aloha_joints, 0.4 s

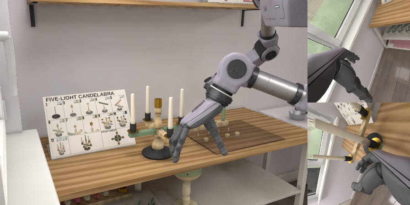R joints -25 39 79 124 -56 8, 266 -317 197, 7 100 -4, 76 -8 -64, 36, tips 14 22 124, 23 73 125, 5 72 125, -11 40 66, -27 37 59. L joints -22 10 132 0 -82 0, 317 326 303, -15 17 -98, -99 4 16, 96, tips 15 12 123, 26 -105 124, 5 -106 125, -16 -106 122, -40 -102 103. Torso joints 790. Base. Camera 384 1024 618, 7 -96 -26, -100 -7 0
[-0.385, 0.177, 2.307, 0.005, -1.430, 0.004, 1.00, 0.015, 0.012, 0.123, 0.026, -0.105, 0.124, 0.005, -0.106, 0.125, -0.016, -0.106, 0.122, -0.040, -0.102, 0.103, -0.432, 0.688, 1.379, 2.169, -0.972, 0.140, 0.37, 0.014, 0.022, 0.124, 0.023, 0.073, 0.125, 0.005, 0.072, 0.125, -0.011, 0.040, 0.066, -0.027, 0.037, 0.059, 0.790, 0.000, 0.000, 0.000]

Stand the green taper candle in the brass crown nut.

[-0.385, 0.176, 2.307, 0.003, -1.430, 0.002, 1.00, 0.015, 0.012, 0.123, 0.026, -0.105, 0.124, 0.005, -0.106, 0.125, -0.016, -0.106, 0.122, -0.040, -0.102, 0.103, -0.479, 0.874, 1.401, 1.762, -1.042, 0.735, 0.37, 0.015, 0.021, 0.124, 0.022, 0.073, 0.125, 0.005, 0.072, 0.125, -0.012, 0.041, 0.065, -0.027, 0.037, 0.059, 0.790, 0.000, 0.000, 0.000]
